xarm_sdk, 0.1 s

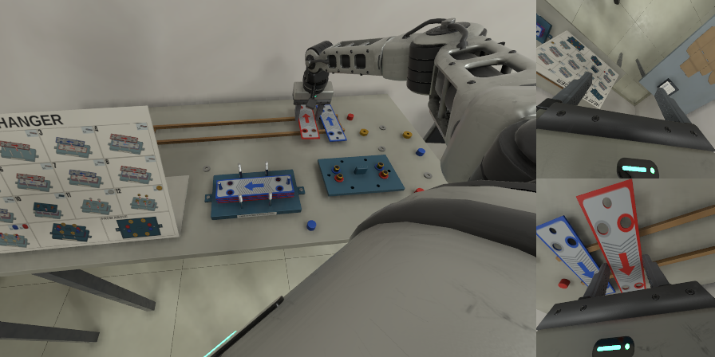R 525 -515 872, 14 -10 -98, 57 82 0, 57. L 411 368 1352, 0 0 -100, 0 100 0, 110. Base. Head -36 52. Camera 101 -44 1329, 50 -36 -79, -59 -81 0
right.set_servo_cartesian([524.8, -515.4, 871.9, -179.9, 10.1, 145.4])
right.set_gripper_position(441)
left.set_servo_cartesian([411.1, 367.7, 1352.4, 180.0, 0.0, -180.0])
left.set_gripper_position(850)
base.move(0.0, 0.0, 0.0)
head.move(-36.1, 52.1)

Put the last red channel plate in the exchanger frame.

right.set_servo_cartesian([512.4, -486.4, 910.9, -179.9, 10.1, 133.8])
right.set_gripper_position(364)
left.set_servo_cartesian([410.8, 367.9, 1352.5, 180.0, 0.0, -180.0])
